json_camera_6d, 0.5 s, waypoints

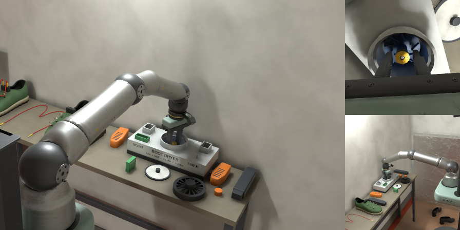R 4 113 1740, -10 88 46, -73 25 -64, 39. Base. Camera 975, 10 -88 -46
{"arm": {"position": [0.004, 0.113, 1.740], "rotation": [0.678, 0.400, -0.617, -0.728, 0.249, -0.638], "gripper": 0.039}, "base": [0.000, 0.000, 0.000]}

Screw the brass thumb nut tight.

{"arm": {"position": [0.005, 0.113, 1.740], "rotation": [0.960, -0.038, 0.279, 0.263, 0.469, -0.843], "gripper": 0.039}, "base": [0.000, 0.000, 0.000]}
